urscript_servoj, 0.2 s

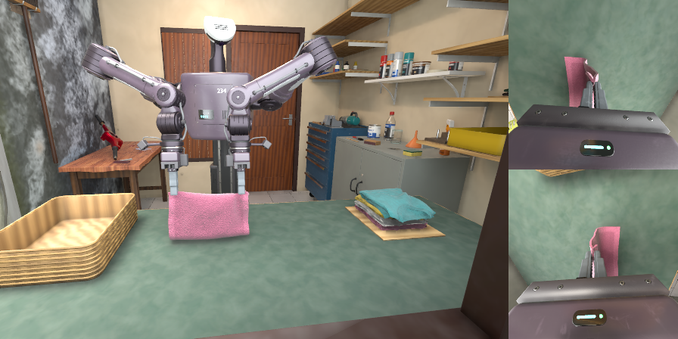R joints 113 21 -118 108 -62 4 72, 472 -52 175, 18 4 -98, -96 -22 -19, 4. L joints 121 34 -127 123 -62 1 97, 425 150 169, 17 4 -98, 96 22 18, 3. Torso joints 760. Base. Camera 1198 261 453, -96 -9 -27, -9 100 0
servoj([1.9725, 0.3740, -2.0561, 1.8863, -1.0819, 0.0740, 1.2606]) # right
rq_move(246) # right
servoj([2.1051, 0.5931, -2.2182, 2.1548, -1.0904, 0.0095, 1.6934]) # left
rq_move(248) # left
set_torso([0.760])
set_base([0.000, 0.000, 0.0000])

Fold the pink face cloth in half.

servoj([1.9339, 0.3376, -2.0723, 1.7997, -1.0665, 0.0819, 1.2151]) # right
rq_move(252) # right
servoj([2.0637, 0.5898, -2.2374, 2.0858, -1.0613, 0.0001, 1.6337]) # left
rq_move(255) # left
set_base([0.000, 0.000, 0.0001])
